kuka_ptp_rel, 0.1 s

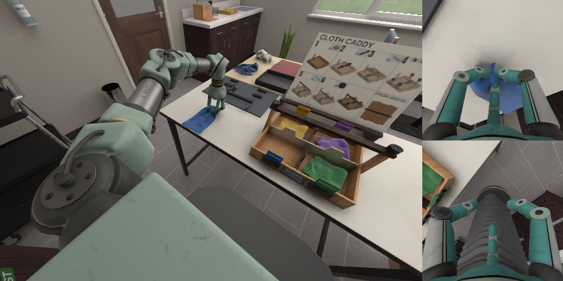R joints 133 66 -114 131 -104 111 11, 336 -308 215, 0 0 -100, -97 -26 0, 59, tips 0 -38 147, 32 19 147, -32 19 147. L joints 95 40 -118 52 -97 87 -117, 610 420 31, -1 0 -100, -17 -99 0, 5, tips 0 11 144, 6 -7 143, -10 0 143. Torso joints 352. Base. Head 38 50. Camera 86 47 532, 50 40 -77, 62 -79 0

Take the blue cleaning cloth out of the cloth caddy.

R: GRIP(59.2)
L: PTP_REL {A1 0.23, A2 0.05, A3 -0.04, A4 1.16, A5 -0.22, A6 -0.16, A7 -0.36}
L: GRIP(2.7)
